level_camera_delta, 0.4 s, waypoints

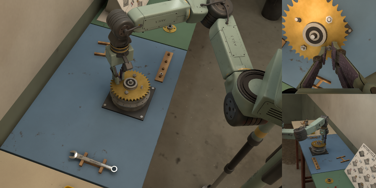R -20 797 699, 0 100 0, -90 0 -44, 12. Base. Camera 903, 6 79 61, 100 -8 0

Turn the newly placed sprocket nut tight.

R498500498500442500515 B500500500
